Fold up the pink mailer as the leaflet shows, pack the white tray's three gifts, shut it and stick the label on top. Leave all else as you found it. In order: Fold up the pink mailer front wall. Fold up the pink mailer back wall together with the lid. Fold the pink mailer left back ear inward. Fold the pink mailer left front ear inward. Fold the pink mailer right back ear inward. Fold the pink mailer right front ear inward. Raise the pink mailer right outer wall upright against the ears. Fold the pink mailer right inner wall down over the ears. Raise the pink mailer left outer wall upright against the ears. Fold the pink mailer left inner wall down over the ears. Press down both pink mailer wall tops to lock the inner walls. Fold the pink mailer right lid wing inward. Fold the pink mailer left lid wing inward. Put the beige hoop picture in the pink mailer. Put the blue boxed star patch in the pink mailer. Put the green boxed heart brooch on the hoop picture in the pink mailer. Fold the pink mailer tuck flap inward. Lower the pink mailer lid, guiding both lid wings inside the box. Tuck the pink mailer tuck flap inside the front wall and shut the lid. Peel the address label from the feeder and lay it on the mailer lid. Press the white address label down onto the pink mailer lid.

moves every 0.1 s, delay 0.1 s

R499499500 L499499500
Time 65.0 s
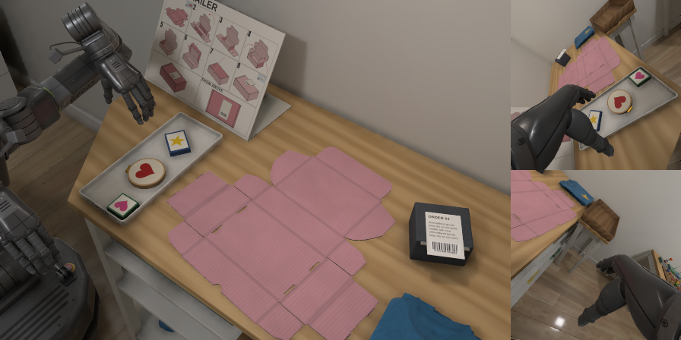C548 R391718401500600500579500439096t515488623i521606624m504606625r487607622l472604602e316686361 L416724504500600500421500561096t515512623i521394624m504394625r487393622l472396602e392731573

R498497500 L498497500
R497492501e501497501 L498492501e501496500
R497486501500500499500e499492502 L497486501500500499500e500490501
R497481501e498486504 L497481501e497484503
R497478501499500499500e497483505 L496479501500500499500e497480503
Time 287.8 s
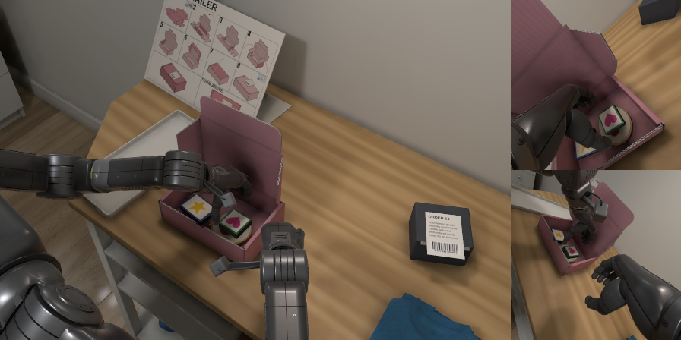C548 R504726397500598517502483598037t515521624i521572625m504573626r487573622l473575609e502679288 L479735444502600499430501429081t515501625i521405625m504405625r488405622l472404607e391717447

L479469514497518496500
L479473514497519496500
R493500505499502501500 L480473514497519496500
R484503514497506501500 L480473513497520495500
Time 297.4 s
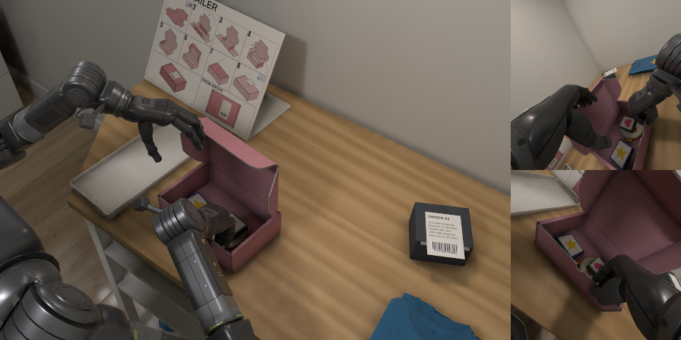C548 R470748425500600500548500588000t516541624i521554625m502549625r488547622l473549609e491718333 L456702451535592484406535495080t515501625i521406626m504406625r488404622l472404607e355714465

Lr499500499
hold
hold
Rt495531484i498484493m503488493r500498499
hold
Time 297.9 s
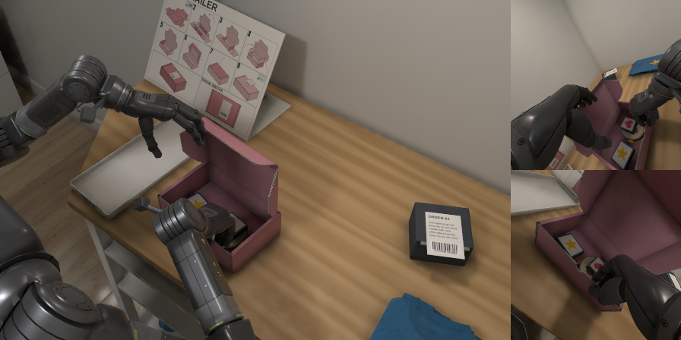C548 R470748425500600500548500588000t516541624i521554625m502549625r488547622l473549609e491718333 L456702451535592484406535495080t515501625i521406626m504406625r487404621l472404607e355714466

Ri500483492 Lr500500501
Ri502482491m499488493 L501499500
hold
Ri499484492m497489494
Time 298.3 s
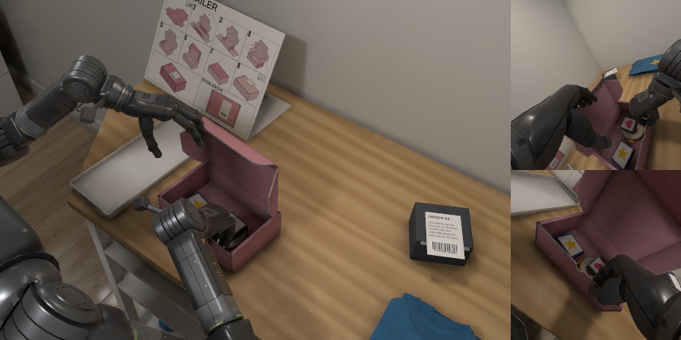C548 R470748425500600500548500588000t517540624i521553625m509550625r488546621l473549609e491717332 L456702451535592484406535495080t515501625i521406626m504406625r487405622l472404607e355714466

Rt494531483i498486493r500499499 Lr501500500
Ri500484492
Rt498516494i503489496m504494497r500499499 L496498503501502499500t500496500i500504500m500506500r500505500l500502501
Rt502499501i501498500m504500500r500499500 L490494510502504496500t500491500i500510500m500511500r500510500l500507503
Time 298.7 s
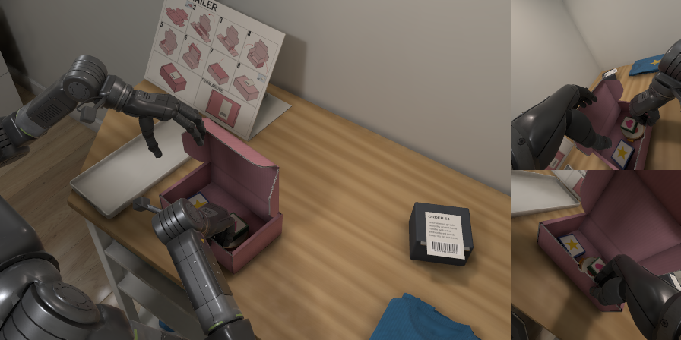C548 R470749425500600500548500588000t514541624i517554625m502551625r487548622l473549609e491718333 L455702451535592485407535496078t515500625i521407626m504407625r488406622l472404607e355714466

Rt502498500i501500500m504501500r501500500l500501500 L482490519504506492500t500490500i500510500m500512500r500511500l500509502e475499502
Rt501498500i501501500m501501500r500501500l500502500 L476487526505509489500t499491500i500509500m500505500r500505500l500510501
R499494499t500498500i501502500m501502500r500502500l500503500e504496501 L473486530505511488500t499498500i500503500m500504500r500505500l500505500
R499480499500499500500t500498500i500503500m500502500r500503500l500504500e508491504 L474486532504511487500t500498500i500503500l500503500
